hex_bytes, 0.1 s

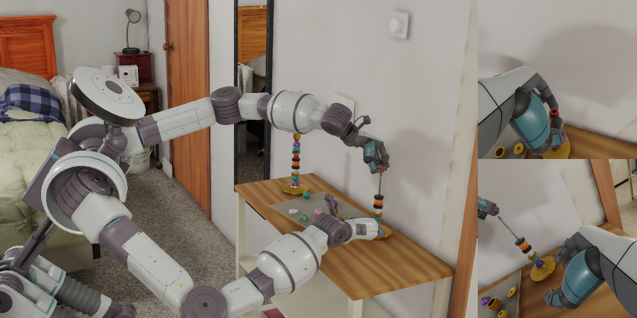R 392 887 1773, 5 50 86, 100 1 -6, 59, tips 22 19 153, 30 98 155, 6 98 154. L 483 735 1892, 38 87 -32, -58 -5 -81, 6, tips 24 -39 133, 27 -74 135, 9 -56 79. Base. Camera 1787, 0 34 94, 100 0 0

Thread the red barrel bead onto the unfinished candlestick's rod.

80080080080080080081A800800800800800800800800800800800800800800800FB5800800800800800800800802815800800800
